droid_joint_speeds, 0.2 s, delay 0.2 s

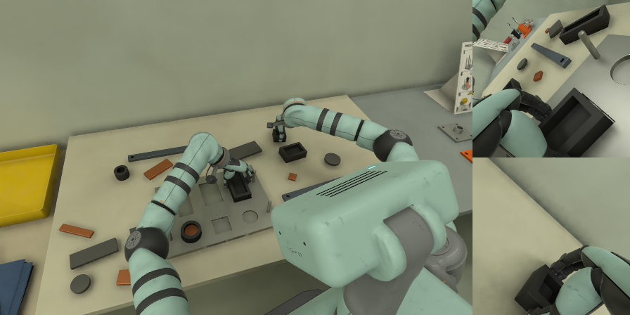R joints 86 61 -72 73 80 -78 86, 698 -328 881, 0 0 -100, 91 -42 0, 43, tips 13 11 104, 18 67 105, 3 67 105. L joints 85 21 -48 66 119 -91 -19, 554 -70 890, 0 -1 -100, 17 99 -1, 53, tips 12 -5 105, 18 -71 105, 3 -71 105. Torso joints 170. Base. Camera 76 205 1583, 60 -34 -72, -46 -89 3

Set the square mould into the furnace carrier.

[0.00, -0.01, 0.00, -0.01, 0.00, 0.00, 0.00, 0.67, 0.002, 0.068, -0.015, -0.005, -0.040, -0.006, 0.000, -0.025, -0.004, 0.11, 0.28, 0.06, 0.12, 0.04, 0.00, 0.37, 0.25, 0.000, 0.014, 0.000, 0.000, -0.024, 0.000, 0.000, -0.015, 0.000, 0.000, 0.000, 0.000, 0.00]
